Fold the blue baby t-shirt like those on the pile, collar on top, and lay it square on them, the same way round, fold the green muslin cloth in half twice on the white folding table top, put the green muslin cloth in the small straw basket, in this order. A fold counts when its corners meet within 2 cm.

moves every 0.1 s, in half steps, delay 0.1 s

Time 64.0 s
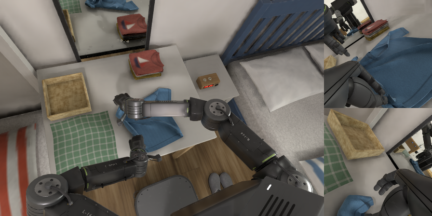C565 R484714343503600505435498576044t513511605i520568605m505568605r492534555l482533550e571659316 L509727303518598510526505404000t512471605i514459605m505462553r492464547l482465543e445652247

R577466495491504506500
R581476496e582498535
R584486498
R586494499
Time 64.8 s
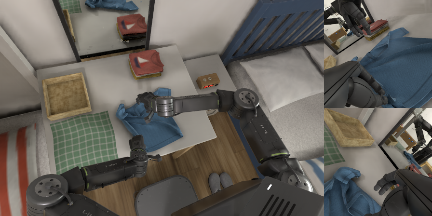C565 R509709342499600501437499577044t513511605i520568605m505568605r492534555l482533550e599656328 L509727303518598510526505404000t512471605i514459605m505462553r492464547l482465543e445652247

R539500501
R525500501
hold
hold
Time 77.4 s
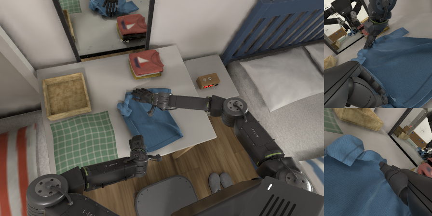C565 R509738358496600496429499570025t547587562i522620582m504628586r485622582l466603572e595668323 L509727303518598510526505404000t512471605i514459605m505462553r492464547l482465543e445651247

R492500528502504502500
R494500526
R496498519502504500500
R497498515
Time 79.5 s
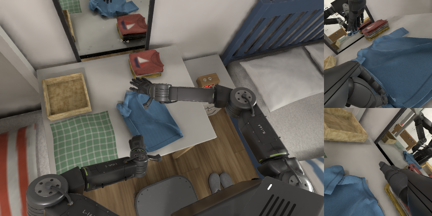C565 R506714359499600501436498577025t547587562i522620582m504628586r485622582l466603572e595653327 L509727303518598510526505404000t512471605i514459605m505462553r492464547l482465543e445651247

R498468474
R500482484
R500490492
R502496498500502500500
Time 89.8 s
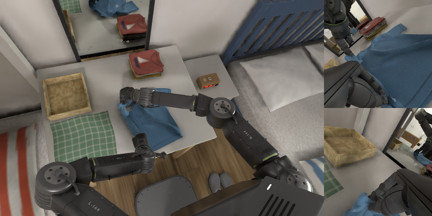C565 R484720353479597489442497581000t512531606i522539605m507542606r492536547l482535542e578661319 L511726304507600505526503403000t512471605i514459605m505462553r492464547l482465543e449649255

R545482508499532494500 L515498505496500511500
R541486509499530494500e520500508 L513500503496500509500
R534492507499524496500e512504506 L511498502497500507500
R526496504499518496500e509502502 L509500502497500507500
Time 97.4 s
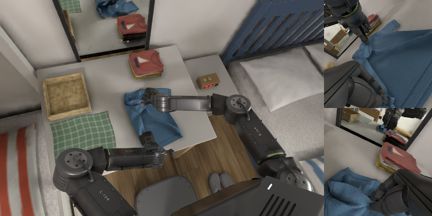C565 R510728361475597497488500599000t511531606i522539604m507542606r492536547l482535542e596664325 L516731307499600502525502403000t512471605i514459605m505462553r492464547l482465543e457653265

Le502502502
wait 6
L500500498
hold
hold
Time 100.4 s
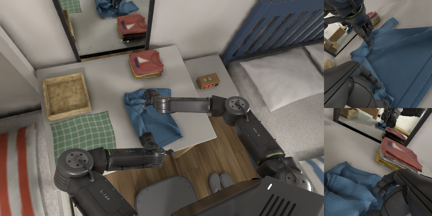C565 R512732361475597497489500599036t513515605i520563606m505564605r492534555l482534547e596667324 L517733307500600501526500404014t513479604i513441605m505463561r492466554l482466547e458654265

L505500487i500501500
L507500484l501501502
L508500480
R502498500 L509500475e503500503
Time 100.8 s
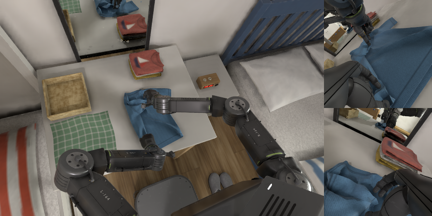C565 R512732361475597497489500599036t513515605i520563606m505563605r492534555l482533550e597667324 L517733305500600501526501404014t512479604i513442605m505463562r492466555l482467549e458655265

R504494501 L510500473e502504502
R507490503 L510500473e505504503
R511480502 L510500473
R515472503 L510500473
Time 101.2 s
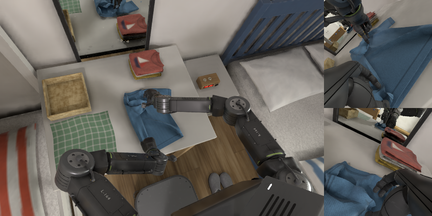C565 R512732361475597497489500599036t513515605i520563606m505563605r492534555l482533550e597667324 L519733300500600501526501404014t512479604i513442605m505463562r492466556l482467550e458656265

R519460504 L510498473
R522450505 L510498473t500499500i500501500
R526438506 L510498473t501492499i501507499m500500499r500500499l500500499e512488516
R528430508 L510500473t501486497i502513497m500500497r500500497l500500498e526470533
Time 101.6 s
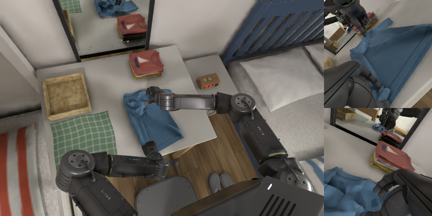C565 R515725362475597497489500599036t513515605i520563606m505563605r492534555l482533550e601663326 L520733296500600501526501404014t513479604i513442605m505463562r492466556l482467550e458657265

R533426509 L510500473t501486496i502514496e532456544
R533426511 L509498475t500493498i500507498m500500497l501500498e537452545
R533428511 L507490478t500500501i499500500m500500497r500500498l501500498e536452539
R533434511 L504482483t500503501i499497501r500500498e532452532
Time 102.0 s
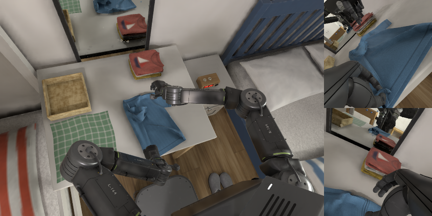C565 R519714364475597497489500599036t513515605i520563606m505563605r492534555l482533550e607657329 L522733292501600501526501404000t513467602i514453603m506463559r492466553l482467548e463652271

R533442509 L504470491t500503501i500497501m500500497r500500498l500500498e519456518
R531450509 L504460499t500503501i500497501m500500499r499499499l500499499e510456510
R526460506 L509450512t500503501
R522468505 L511446522i499498501m500500502r500499501l500500501
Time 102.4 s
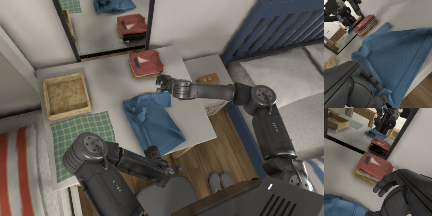C565 R525704366475597497489500599036t513515605i520563606m505563605r492534555l482533550e613652330 L523728291500600501526501404002t513471603i514450604m506463556r492466551l483467545e466644275

R515478503 L512448528t499502501m500500503l500500502
R511486502 L512458526t499506501i499495501r500500502
L508472517t500507501i500494501
Lt500506500m500500502r500500502l500500501
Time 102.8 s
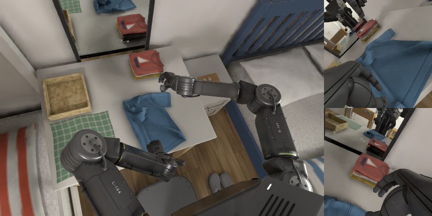C565 R528700367475597497489500599036t513515605i520563606m505563605r492534555l482533550e616650330 L525720295500600501526500404008t512475604i513446605m506463559r492466552l482466547e467637275

Ll500500501
Lm500500502r500500502l500500501
Lm500500502l500500501
Ll500500501
Lr500501501
hold
R500498498
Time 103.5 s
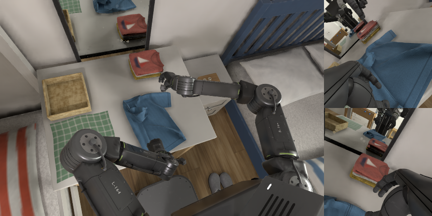C565 R528700367475597497489500599036t513515605i520563606m505563605r492534555l482533550e616650330 L525719296500600501526500404014t513479604i513442606m506463562r492466556l482466549e467636275

hold
Ll500501501
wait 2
B503500500
B513500500
B523500500
R497504505 L499502504498500500500 B527500500
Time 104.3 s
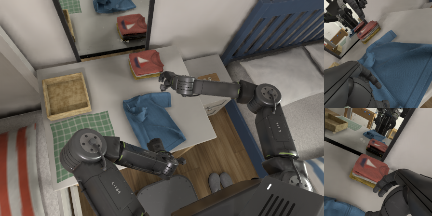C565 R528700368475597497489500599036t513515605i520563606m505563605r492534555l482533550e615650332 L525719296500600501526501404014t513479604i513442606m506463562r492467556l482467550e466636277

B521500500
hold
hold
hold
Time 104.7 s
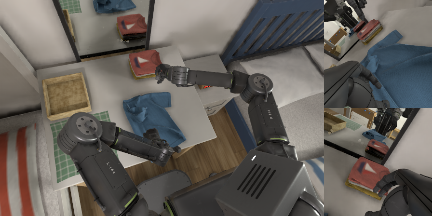C565 R523701379475597496489501599036t513515605i520563606m505563605r492534555l482533550e612649340 L520720307500600499526499404014t513479604i513442606m506463562r492467556l482467550e463636285

hold
hold
hold
hold
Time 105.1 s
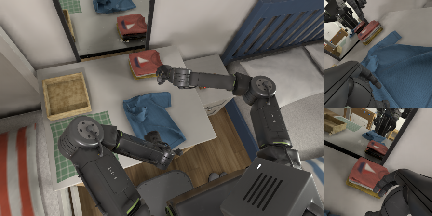C565 R524699376475597497489500599036t513515605i520563606m505563605r492534555l482533550e612650339 L522719305500600500526500403014t513479604i513442606m506463562r492467556l482467550e463636285

hold
hold
R501500496
R499504494495500503500
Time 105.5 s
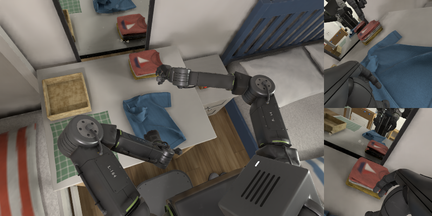C565 R524700376475597497489500599036t513515605i520563606m505563605r492534555l482533550e612649339 L521719305500600500526500404014t513479604i513442606m506463562r492467556l482467550e463636285

R495508485487500507500
R492512475478502511500e502502500
R489514461469504515500e500500500
R485516452459506519500e504500499
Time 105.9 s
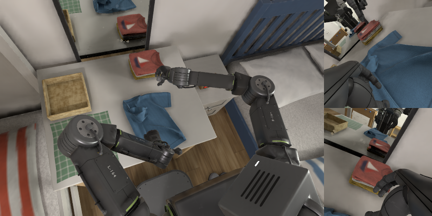C565 R523701375472596492489506599036t513515605i520563606m505563605r492534555l482533550e613650339 L521719305500600500526500404014t513479604i513442606m506463562r492467556l482467550e463636285

R481516443450508526500e508502498
R477512435442512532500e510500500
R474504430433516538500e512504499
R471492427425522542500e516506498
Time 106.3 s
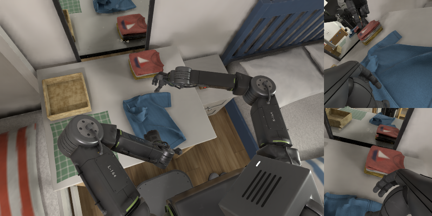C565 R520704365459586469491530595036t513515605i520563606m505563605r492534555l482533550e614650339 L521719305500600500526500403014t513479604i513442606m506463562r492467556l482467550e463636285

R466476430418528545500e514502499
R463460437411536549500e516502498
R463444453405544550500e516502498
R465432473399552552500e518504498
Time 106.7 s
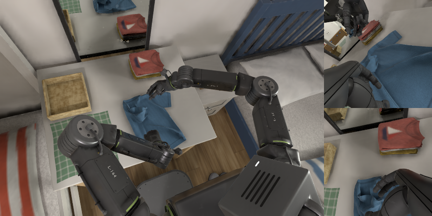C565 R513700352435552445492567573036t512515605i520563606m505563605r492534555l482533550e617650339 L521719305500600500526500404014t513479604i513442606m506463562r492467556l482467550e463636285

R469424497395560552500e521510495
R475422526391570551500e521510495
R486426555388578548500e521510495
R500438582383584543500e521510495
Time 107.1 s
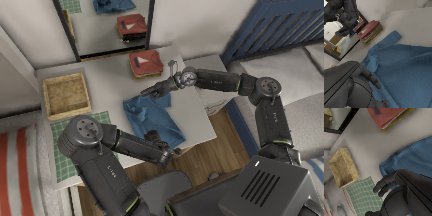C565 R507687351410498456485595527036t512515605i520563606m505563605r492534555l482533550e620650338 L521719305500600500526500403014t513479604i513442606m506463562r492467556l482467550e463636285

R517458603382588539500e523510495
R537482619380592533500e523510495
R555510623379594527500e521508495
R572538619378596522500
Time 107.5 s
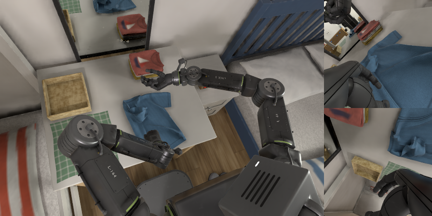C565 R508677368408466518463589474036t512515605i520563606m505563605r492534555l482533550e624651338 L521719305500600500526500404014t513479604i513442606m506463562r492467556l482467550e463636285

R584566606378594515500
R593588586379592511500e521508493
R598600562380588507500e519506494
R596608534382584504500e515508495
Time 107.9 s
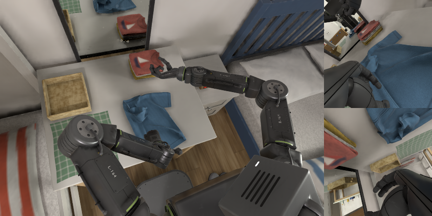C565 R519685387432488573437560451036t512515605i520563606m505563605r492534555l482533550e628652337 L521719305500600500526500404014t513479604i513442606m506463562r492467556l482467550e463636285

R590606508385578501500e513506495
R574596483389570498500e505508497
R560580464393564498500
R541562448397554497500
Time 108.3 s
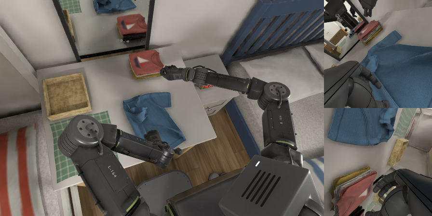C565 R538706394477551583411523461036t512515605i520563606m505563605r492534555l482533550e631654336 L521719305500600500526500403014t513479604i513442606m506463562r492467556l482467550e463636285

R525544437405546497500
R509526432412538499500
R499512431420530500500
R491502434429522502500
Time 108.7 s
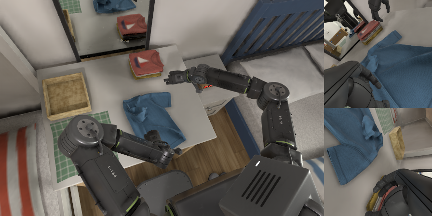C565 R544716385496586551403509478036t512515605i520563606m505563605r492534555l482533550e630654336 L521719305500600500526500404014t513479604i513442606m506463562r492467556l482467550e463636285

R489492441441514501500
R489488451451510503500
R492488463464506502500
R494492475478504501500
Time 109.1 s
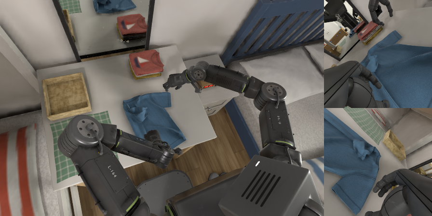C565 R543717374500599514401502489036t512515605i520563606m505563605r492534555l482533550e628656336 L521719305500600500526500403014t513479604i513442606m506463562r492467556l482467550e463636285

R497494486
hold
R499498496498500500500
hold
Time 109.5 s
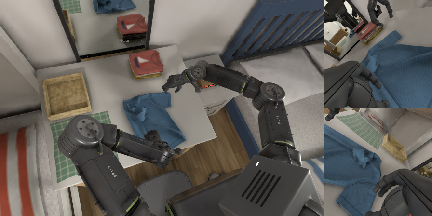C565 R542716369500600500400500491036t512515605i520563606m505563605r492534555l482533550e627656336 L521719305500600500526500403014t513479604i513442606m506463562r492467556l482467550e463636285

hold
hold
Li500499500
Lt500506501i500492501m499500506
Lt500516502i501484501m498490527
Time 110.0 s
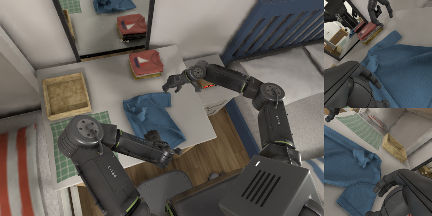C565 R542716369500600500400500491036t512515605i520563606m505563605r492534555l482533550e627657336 L521719305500600500526500403014t513479604i513441606m506463562r492467556l482467550e463636285

Lt500526500i504476500m498470540
Lt500523499i505480499m500455535
Lt500517497i505488498m501460517
Li504493498m502473504
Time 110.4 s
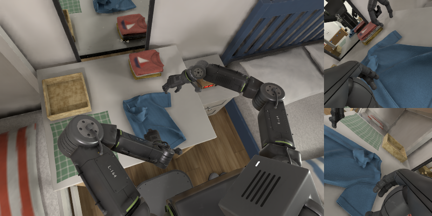C565 R542716369500600500400500491036t512515605i520563606m505563605r492534555l482533550e627657336 L521719305500600500526500403069t512505605i517416606m504430605r492467556l482467550e463636285

Lm501486500
hold
hold
hold
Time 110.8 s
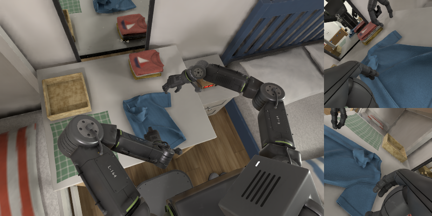C565 R542716369500600500400500491036t512515605i520563606m505563605r492534555l482533550e627657336 L521719305500600500526500403081t512510603i520413605m505410606r492467556l482467550e463636285

Li500498499
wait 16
Rt500503500i500498500m500499500 L504498499500504500500t500490502i500504500m500506500
Rt501510499i500494499m500496499r500500499l500500499 L509496502500510500500t500484502i500509500m500511500
Rt500503500i500498500m500499500r499500500l500500499 L515494505500518500500t500485501i500509500m500511500
R502500500t501510498i499494499m500495499r500500499 L522494507500524500500t500489500m500511500
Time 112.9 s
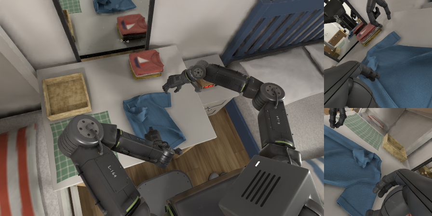C565 R542716369500600500400500491028t513520604i520560605m505561605r492534555l482533550e627657336 L522719306500600500523500403067t512499605i520422607m505418606r492467556l482467550e463636285

R500502500t500497500i500501500m500500501r500500501l500500501 L531494509500530500500t500491500i500506499m500511500
R500504500 L537492510500536500500t500493500i500509500m500511500
R500506498 L540492512500540500500i500510500m500512500e514478507
R500506498502500500500 L542494513502542500500t500496500i500509500m500505500e516478509
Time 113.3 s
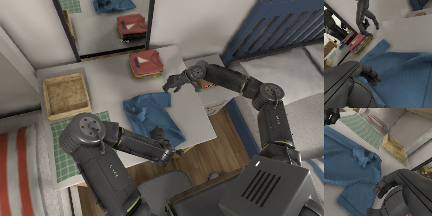C565 R542717370500600500400500491028t513520604i520560605m505560605r492534556l482533550e627657336 L527718308499600500506500400045t513489605i520431606m505431606r492467556l482467550e465634286

R500506498 L542496513502544498500i500505500m500505500e516480507
R500506498 L542496513500544498500t500497500
R500508498 L540496514500544498500t500498499i500503499m500503499
R500508498 L541498511500542500500t501491499i500505499m500505499r500499498l501500499
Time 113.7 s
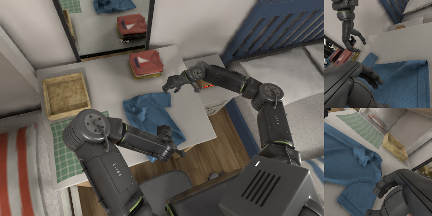C565 R542718370500600500400500491029t513518604i520560605m505561606r492534556l482533550e627657336 L534718310500600500480500402036t513485605i520437606m505437606r492467556l482467550e468630287

R500510500 L542500513500542500500t500499500i500500499m500500499r500499500l501500500
R500510500 L544500513500542500500i500498500m500499500
R502510498 L544502513500542498500r500500501
R500510498 L543506511502542498500e512508509
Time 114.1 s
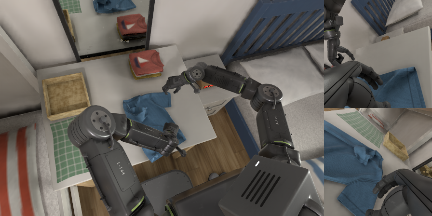C565 R542720370500600500400500491029t513518604i520560605m505561606r492534556l482533551e626658336 L541718313499600500457499410032t513483605i520438605m505438605r492466555l482467550e471628289

R500512498 L545510508502542498500e510522510
R500514498 L545514508500542498500e513532511
R500516498 L547518508500542500500e513532513
R500516498 L547520508500542500500e522532516
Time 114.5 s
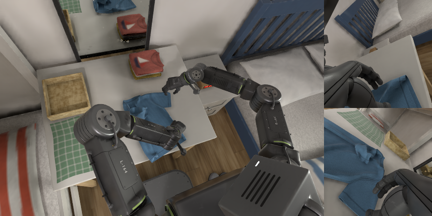C565 R542722370500600500400500491029t513518604i520560605m505561606r492534556l482533551e626660336 L549720315500600500436499423033t513484605i520438605m505438605r492466556l483467550e474630291

R500514498 L543520507502538500500e520530514
R500512498 L536518504502532498500e519524512
R500510498 L527514502502524498500e514518509
L521512501500518498500e512512508
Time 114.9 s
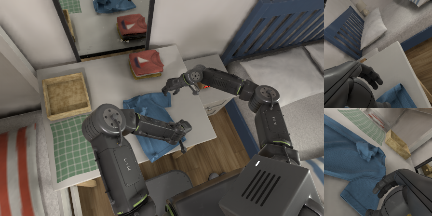C565 R542725370500600500400500491029t513518604i520560605m505561606r492534556l482533551e625661336 L556723316499600500422499437033t513484605i520438605m505438605r492466556l483467550e477634294

R499504496
hold
hold
R500498498
